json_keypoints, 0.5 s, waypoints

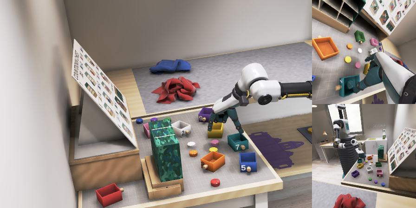R 446 -469 63, -6 -12 -99, 88 -48 1, 64, tips 15 -6 125, 15 102 125, 6 44 74, -10 40 66, -21 39 60. Base. Camera 808 858 772, -9 -91 -40, -98 15 -11
{"arm": {"points": [453.1, -454.5, 181.7, 409.1, -449.2, 62.6, 482.6, -489.2, 63.1], "thumb": [15.2, -6.0, 124.6], "index": [15.4, 101.8, 124.8], "middle": [6.3, 43.6, 74.0], "ring": [-10.1, 40.3, 65.8], "little": [-21.5, 39.2, 59.6]}, "base": [0.0, 0.0, 0.000]}

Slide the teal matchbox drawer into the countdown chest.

{"arm": {"points": [439.1, -410.5, 182.6, 392.3, -439.3, 69.0, 467.7, -457.9, 69.3], "thumb": [15.3, -4.1, 124.1], "index": [15.3, 92.9, 125.7], "middle": [6.3, 43.6, 74.8], "ring": [-10.1, 40.3, 66.6], "little": [-21.5, 39.1, 60.2]}, "base": [0.0, 0.1, 0.000]}
